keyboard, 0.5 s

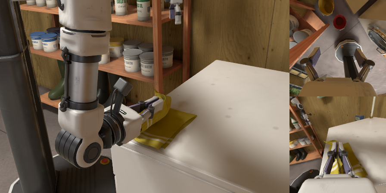R 11 336 633, 66 4 75, 74 18 -65, 2. L 126 332 1431, 0 100 0, 16 0 -99, 96. Camera 1252, -2 44 90, 100 4 0

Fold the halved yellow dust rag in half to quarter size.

R> d6 f3 s5 i2 e1 j3 x2
